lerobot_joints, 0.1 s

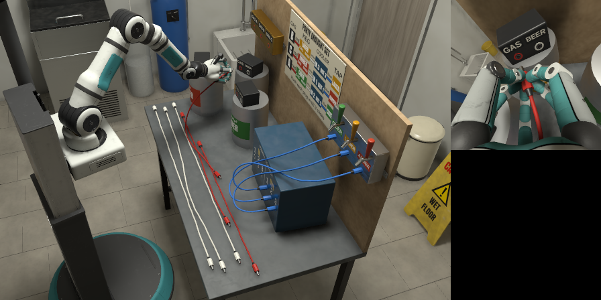R joints -18 41 104 21 -32 154, 793 183 271, 91 9 -40, -37 -26 -89, 14, tips 0 -14 142, 12 -4 141, 10 11 142, -10 11 142, -13 -4 141. Torso joints 753. Base. Camera -191 -1344 1452, 39 62 -68, 85 -53 0
{"j1.pos": -17.5, "j2.pos": 41.0, "j3.pos": 103.7, "j4.pos": 20.6, "j5.pos": -32.3, "j6.pos": 154.3, "grip.pos": 9, "thumb_x.pos": 0.0, "thumb_y.pos": -14.3, "thumb_z.pos": 142.1, "index_x.pos": 12.4, "index_y.pos": -3.7, "index_z.pos": 140.8, "middle_x.pos": 9.9, "middle_y.pos": 11.2, "middle_z.pos": 142.2, "ring_x.pos": -10.4, "ring_y.pos": 11.3, "ring_z.pos": 142.0, "little_x.pos": -13.0, "little_y.pos": -4.0, "little_z.pos": 141.1, "t1.pos": 752.8, "forward.pos": 0.0, "left.pos": 0.0, "turn_left.pos": 0.0}

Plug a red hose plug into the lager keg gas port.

{"j1.pos": -17.6, "j2.pos": 45.2, "j3.pos": 98.4, "j4.pos": 21.2, "j5.pos": -31.4, "j6.pos": 153.5, "grip.pos": 0, "thumb_x.pos": 0.0, "thumb_y.pos": 4.5, "thumb_z.pos": 128.8, "index_x.pos": -15.6, "index_y.pos": 4.1, "index_z.pos": 115.8, "middle_x.pos": -14.9, "middle_y.pos": -9.0, "middle_z.pos": 117.2, "ring_x.pos": 14.5, "ring_y.pos": -8.9, "ring_z.pos": 117.0, "little_x.pos": 15.0, "little_y.pos": 3.9, "little_z.pos": 116.2, "t1.pos": 752.9, "forward.pos": 0.0, "left.pos": 0.0, "turn_left.pos": 0.0}
